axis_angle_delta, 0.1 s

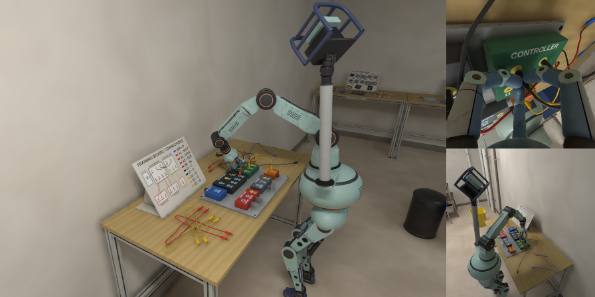R 439 119 887, -25 -53 -81, -34 -74 59, 6, tips 0 -6 129, 12 6 134, -13 5 133. Base. Camera -302 1486 1661, 49 -78 -39, -85 -53 0

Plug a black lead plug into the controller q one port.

position: 0.0 0.0 -0.2; rotation: -0.80 0.60 -0.05 0.1; gripper: 0.0; thumb: 0.0 0.0 0.0; index: -0.9 -0.4 -0.5; middle: 1.0 -0.3 -0.6
base: 0.0 0.0 0.0
